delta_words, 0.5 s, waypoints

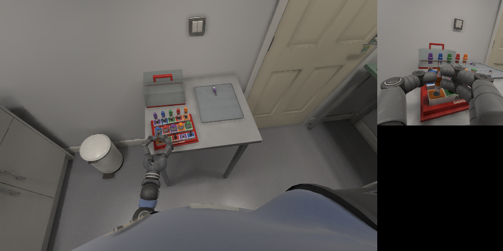R -141 745 414, 7 0 100, 100 -1 -7, 5, tips 0 -18 159, 15 9 160, -15 11 160. Base. Head -8 57. Camera 1677, 0 84 54, 100 0 0

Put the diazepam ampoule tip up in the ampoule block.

R left 1 down 8 near 1 tipnear 1 ccw 1 close 5t500503498i500498499m500497498 B500500500 E500499
